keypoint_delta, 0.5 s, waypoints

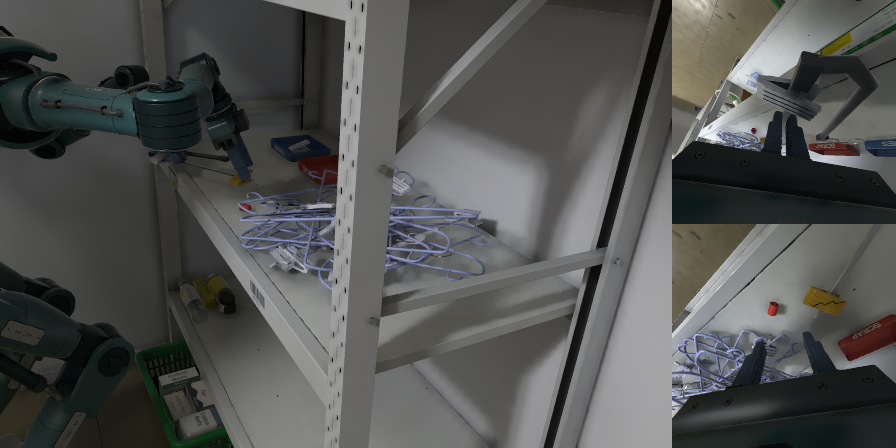R -167 410 1137, 38 92 10, -6 -9 99, 52. L -346 453 1303, 54 79 -30, 48 0 88, 7. Base. Camera 507, 2 42 91, 100 -5 0

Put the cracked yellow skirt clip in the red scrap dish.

R483496495540481577463483549 L500500500497499494504499506 B500500500
